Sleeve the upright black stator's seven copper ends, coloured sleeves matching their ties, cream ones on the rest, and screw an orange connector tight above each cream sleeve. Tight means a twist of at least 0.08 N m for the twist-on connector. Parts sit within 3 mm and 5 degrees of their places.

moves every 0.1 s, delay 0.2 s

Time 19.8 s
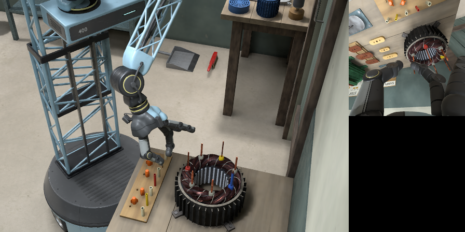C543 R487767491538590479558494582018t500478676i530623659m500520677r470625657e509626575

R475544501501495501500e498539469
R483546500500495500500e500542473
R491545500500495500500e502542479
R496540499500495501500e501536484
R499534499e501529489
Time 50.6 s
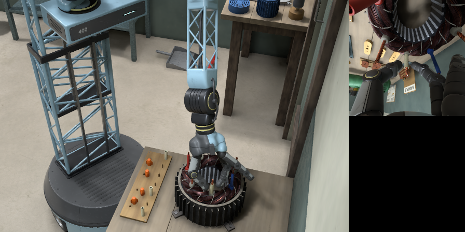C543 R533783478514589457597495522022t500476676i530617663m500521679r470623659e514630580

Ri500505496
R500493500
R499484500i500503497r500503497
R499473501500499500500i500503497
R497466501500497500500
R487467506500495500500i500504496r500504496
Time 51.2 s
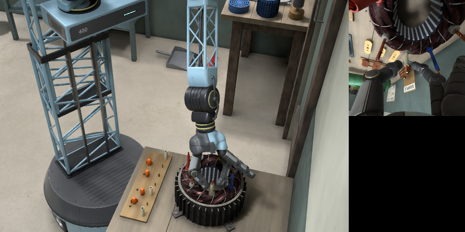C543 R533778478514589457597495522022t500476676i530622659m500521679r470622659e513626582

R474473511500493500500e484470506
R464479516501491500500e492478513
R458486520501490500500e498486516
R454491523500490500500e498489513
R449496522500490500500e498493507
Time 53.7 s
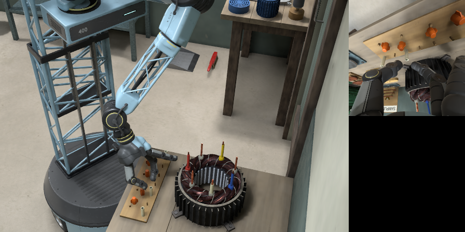C543 R479810503537590475564495577022t500476676i530622660m500521679r470622659e516660564

R501506500
R502512499
R503517498500499500500
R504517497t500502500i500503497m500497500r500503498
R503514498t500505500m500494500
R502508499t500505500
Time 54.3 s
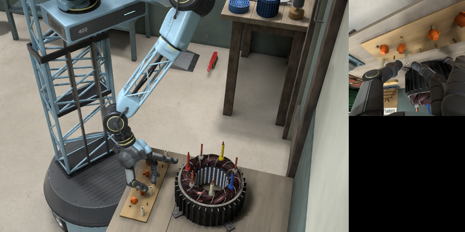C543 R480815502537590476563495577022t500476676i530622660m500521679r470622659e516666563

R501503499t500505500m500494500
Rt500505500m500494500
Rt500505500m500494500
Rt500501500m500497499
Rt500503498i500503498m500493496r500498502
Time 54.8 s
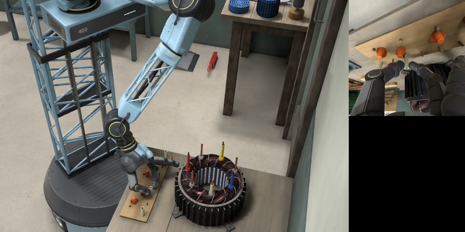C543 R481818502537590476563495577008t500483676i530621660m500514679r470625657e516667562

Rt500506497i500499501m500489494r500493506
R500499500t500508496i500494505m500488494
R500492500i500492506r500492506e501495503
R499483500i500491507m500489496r500492506e501488505
R500472500i500492506r500492506
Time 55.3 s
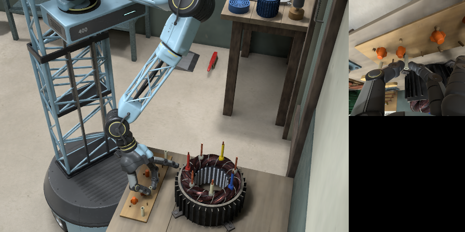C543 R481817502537590476563495577006t500483675i530617664m500513678r470618663e516667563

R500463500i500492505r500492505
R502455500i500494504m500488495r500492505
R503450501500501500500t500507498i500497502r500492505e496453515
R506446500i500496502r500492505e495450519
R510446500500501500500r500492505e493449522
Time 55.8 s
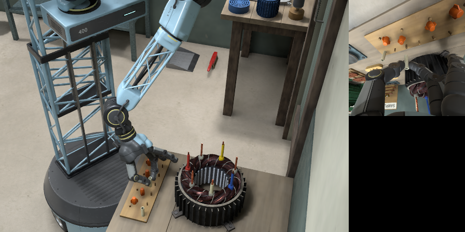C543 R482797502537590475564495577006t500484675i530607671m500513678r470606670e515648568

R515448500e492449525
R520451500i500496502r500496502e491451528
R527454500501501500500i500496502e491455530
R534459500
R541466500500501500500i500496502r500499500
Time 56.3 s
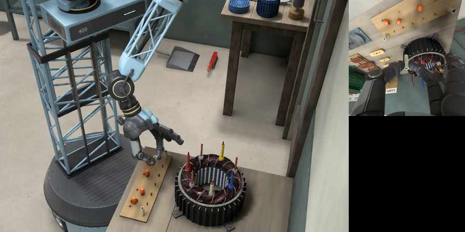C543 R489773502537589475565495576006t500483676i530602673m500513678r470598675e511622582

R546474500
R551482500i500497501r500498501
R553490500500501500500e505495522
R554496500e509503520
R554499500i500498501r500499500e510506516
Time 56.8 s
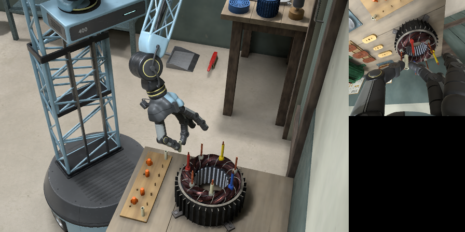C543 R512758502536590474566495575006t500483676i530597676m500513678r470596676e510611596

R553501500e509507513
R551502500500501499500e510509511
R547503501e510511510
R542502501
R534505500
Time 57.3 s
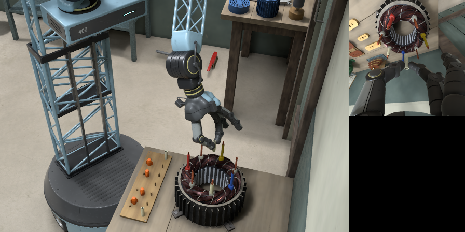C543 R540758502536590474567494574006t500483676i530595677m500513678r470595676e515616602

R527506500
R517509500
R508510500
R502508499
R500504499
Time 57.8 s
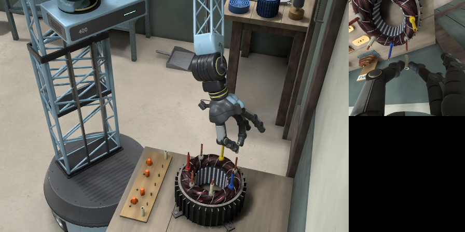C543 R555763502536590474567495574006t500483676i530594677m500513678r470595676e518621603

hold
hold
hold
hold
R499501501
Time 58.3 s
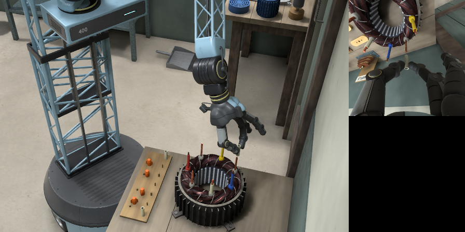C543 R555764502536589474567494574006t500483676i530594677m500513678r470595676e519622603

R499503501
R499505501501500500500
R499506501
R499506501
R499505501
R500505500
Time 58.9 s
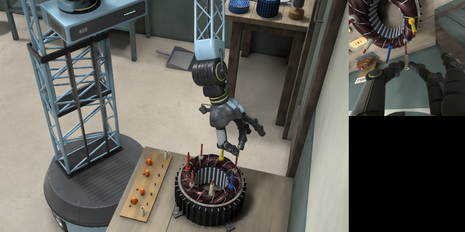C543 R554766502536590475567494574006t500483676i530594677m500513678r470595676e519623602

R500505500
R500504500
hold
hold
hold
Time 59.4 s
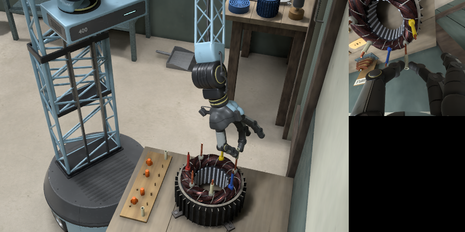C543 R554768502536590475567494574006t500483676i530594677m500513678r470595676e520625602

R500506500
R500513500
R500520499
R500523499e508519496
R499522500e508519497
R500519500
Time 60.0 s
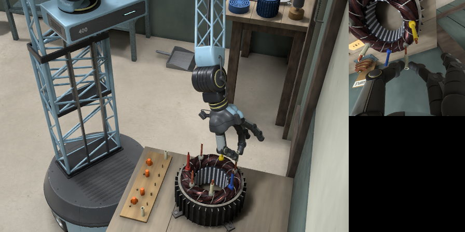C543 R554774502536590475567494574006t500483676i530594677m500513678r470595676e522630600

R500513500
R499509500t500505498m500491497
R499505500t500502499m500497499
R499503500t500499500m500501500
R500501500
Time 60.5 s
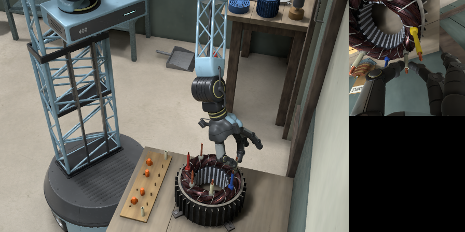C543 R554782502536590475567494574006t500483676i530594677m500513678r470595676e524635599

Rt500499500m500501500
Rt500499500
Rt500497500m500503500
Rt500493500i500510495m500507499r500510495
Rt500494500i500517491m500506500r500517491
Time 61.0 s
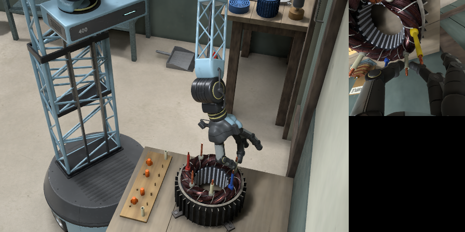C543 R554783502536590475567494574011t500481676i530594677m500515679r470595676e524636599

Rt500497500i500523486m500504500r500517491
Ri500519487r500516489
Ri500513490r500514489
Ri500508493r500511491
Ri500505496r500508494
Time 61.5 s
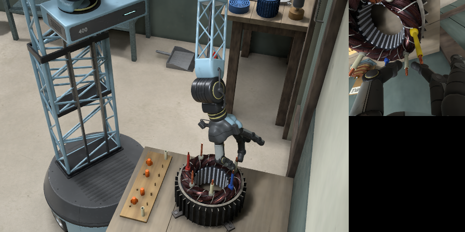C543 R554783502536590475567494574021t500476676i530618663m500521678r470614665e524636599

Ri500503497r500504497
R500499500
R500492500
R499483500
R498472501500501500500i500503497
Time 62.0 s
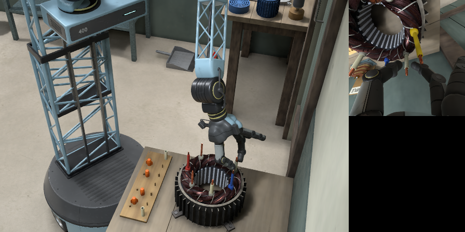C543 R554782502536590475567494574021t500476676i530621660m500521678r470625657e524635599

R495466503i500503497
R484466511500501500500i500503497e488469515
R470471522i500506495e488468520
R461479530501502500500e488470521
R457487533501502501500e489474520
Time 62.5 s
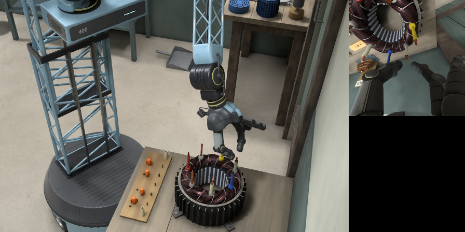C543 R550767505536590474568494573021t500476676i530618663m500521678r470625657e518620605

R455495533500502501500e491481519
R455497534500502501500e494486520
R454499534501502501500e496489518
R454501534501502501500e498493516
R455506533e502499514
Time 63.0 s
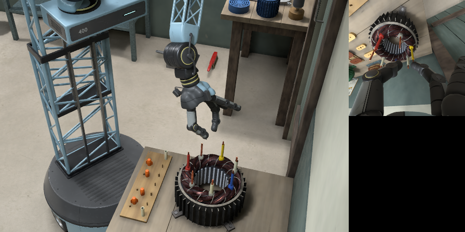C543 R524762524535590473571494570021t500476676i530624657m500521678r470625657e514610615

R456511532500502501500e506507512
R458519531e513519509
R461527528500502501500e520531505
R467536523501502501500e526545500
R473544519501502501500
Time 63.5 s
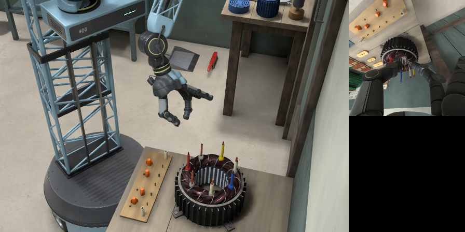C543 R502769541533590472573494568021t500476676i530624657m500521678r470625657e519617621

R480549514
R487551509500502500500
R493548504e519557493
R497543502500501500500e514551496
R500536501e509540496
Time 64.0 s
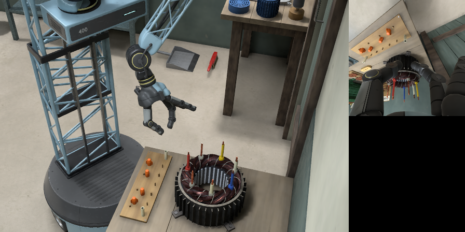C543 R493791547532590471575494566021t500476676i530624657m500521678r470625657e532647618

R500530499e507531497
R501523498
R501517499
R501511500
R500505500
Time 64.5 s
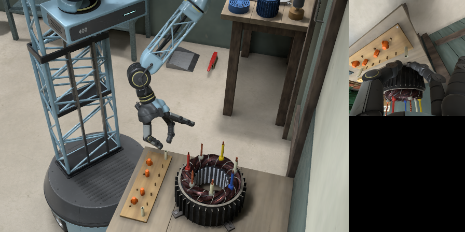C543 R493808547531590471576495565021t500476676i530624657m500521678r470625657e535663616

hold
hold
R501505499
R501512498
R502517497
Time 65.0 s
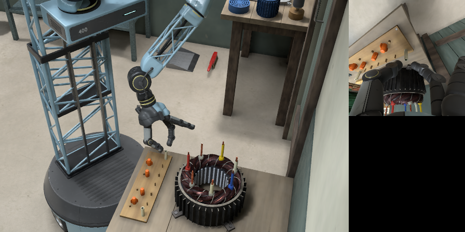C543 R493811547531590471575495565021t500476676i530624657m500521678r470625657e536665616

R502517497501501501500t500502500m500498500
R501514498t500505500m500495500
R501509499500500500500t500505500
Rt500505500m500494500
Rt500505500m500494500
